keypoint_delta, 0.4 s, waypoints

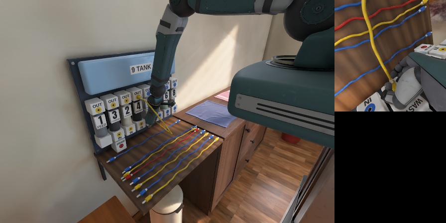R -85 451 775, 7 68 73, -55 63 -54, 4, tips 18 34 106, 18 61 107, 7 44 70. Camera 550, -1 45 89, 100 2 0

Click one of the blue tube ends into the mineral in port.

R500480485503495503495505495t500495500i499505501m499500505
